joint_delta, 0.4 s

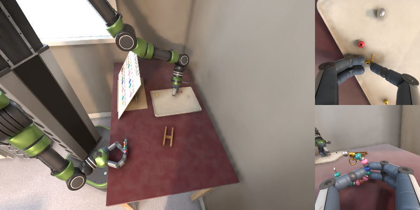R joints 17 -3 36 93 -91 -52, 407 -95 37, 85 52 -2, 52 -85 -8, 5, tips 0 -11 129, 12 11 131, -12 12 130. L joints 31 23 47 32 -88 57, 508 418 5, 0 7 -100, 7 -99 -7, 10, tips 0 14 128, 12 -13 130, -12 -13 130. Torso joints 755. Base. Camera 625 -303 732, -20 61 -77, 94 35 2

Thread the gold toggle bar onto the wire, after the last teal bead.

R500500500500500500495t500505498i500495497m500495497 L500500500500500500491t500495501i500506501m500506501 B500500500
